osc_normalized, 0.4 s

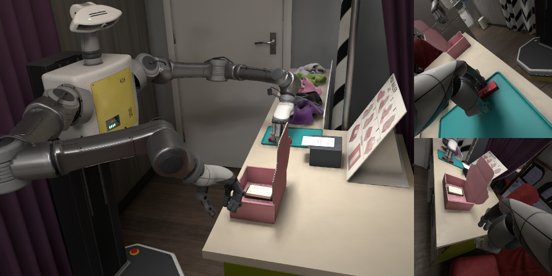R 646 -313 1020, 5 8 -100, 56 82 9, 28, tips 15 29 134, 25 72 135, 7 73 135, -11 73 131. L 586 429 871, 0 0 -100, 0 100 0, 35, tips 14 -25 134, 26 -76 135, 7 -76 135, -11 -44 71. Base. Camera 995 -1055 1581, -41 81 -41, 91 42 -7

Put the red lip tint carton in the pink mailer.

[0.000, 0.000, 0.000, 0.000, 0.000, 0.000, 0.47, 0.000, 0.000, 0.000, 0.000, 0.000, 0.000, 0.000, 0.000, 0.000, 0.000, 0.000, 0.000, -0.003, -0.018, -0.005, 0.000, 0.000, 0.000, 0.67, 0.014, -0.064, 0.000, 0.002, 0.063, 0.001, 0.000, 0.070, 0.003, 0.000, 0.000, 0.000, 0.000, 0.000, 0.000]
